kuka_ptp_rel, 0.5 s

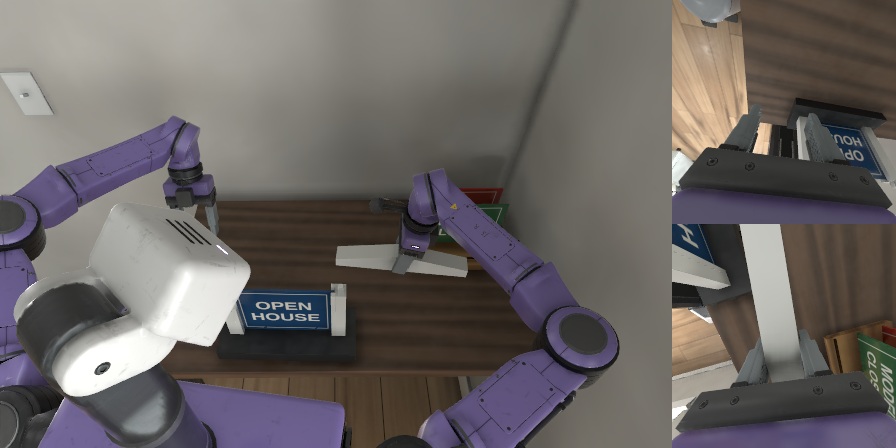R joints 102 54 81 94 75 99 -83, 537 -236 158, 0 19 -98, 100 2 0, 40. L joints 112 33 61 71 88 118 0, 543 212 181, -33 -8 -94, 15 -99 4, 60. Torso joints 714. Base. Camera -64 -187 939, 66 10 -75, 14 -99 -1

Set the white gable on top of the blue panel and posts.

R: PTP_REL {A1 5.80, A2 -5.90, A3 4.15, A4 8.24, A5 2.56, A6 4.52, A7 11.62}
R: GRIP(0.0)
